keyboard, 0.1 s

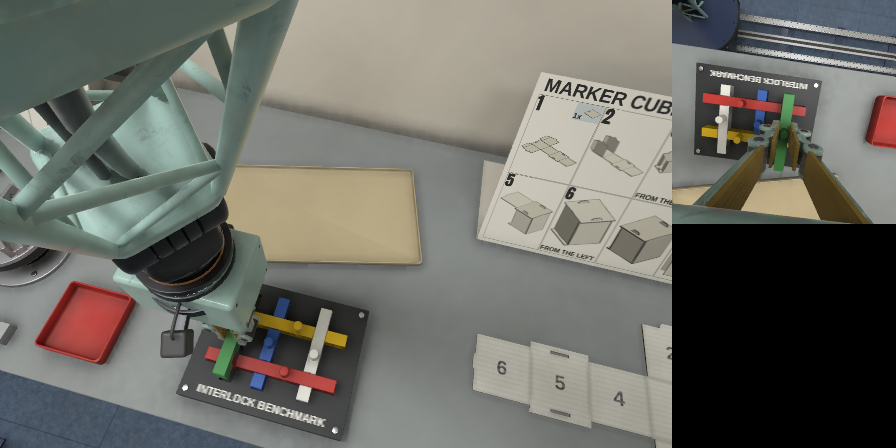R -129 603 168, 0 100 0, -97 0 24, 17. Base. Camera 688, 3 87 49, 100 -3 0

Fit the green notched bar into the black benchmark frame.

> x17
